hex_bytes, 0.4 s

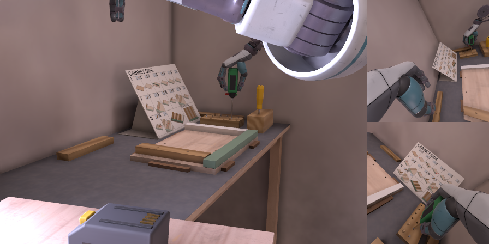R 217 230 1787, -1 100 0, -98 -1 20, 36, tips 23 28 153, 31 84 155, 7 85 155. L -200 -55 1298, 0 100 0, 19 0 -98, 46, tips 21 -25 153, 29 -91 154, 6 -92 155. Base. Camera 1259, 0 21 98, 100 0 0

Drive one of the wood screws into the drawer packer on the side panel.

8017FD804800800800D2B8008008008008008008008008008008008008008008009B5800800800800800800800800800800800800
